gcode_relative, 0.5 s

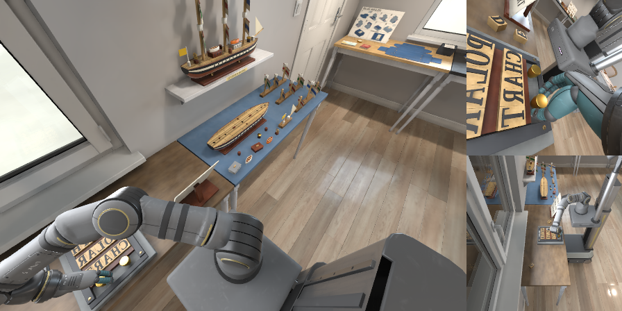R 327 324 49, 0 0 -100, -65 -76 0, 33, tips 12 16 104, 20 61 105, 5 62 106. Base. Head -48 50. Camera -9 102 696, 43 -49 -76, -75 -67 0

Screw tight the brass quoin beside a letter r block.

G91 G1 X-0.6 Y0.2 Z3.2 A-0.2 B-0.6 C59.1 S32.8
